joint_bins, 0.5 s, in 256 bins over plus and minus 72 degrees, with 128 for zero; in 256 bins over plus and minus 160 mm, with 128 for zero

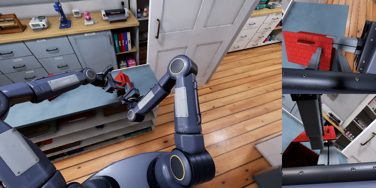R joints 5 59 23 123 7 -92 -85, 561 -83 103, 100 1 1, 0 -71 71, 1. L joints 7 46 34 90 -10 30 -65, 554 -47 114, 23 -67 -71, -97 -16 -16, 32. Torso joints 436. Base. Camera 46 -22 644, 60 -18 -78, -29 -96 0

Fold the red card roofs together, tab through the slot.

128 128 127 128 127 128 127 37 130 126 129 128 129 130 127 74 128 128 128 128
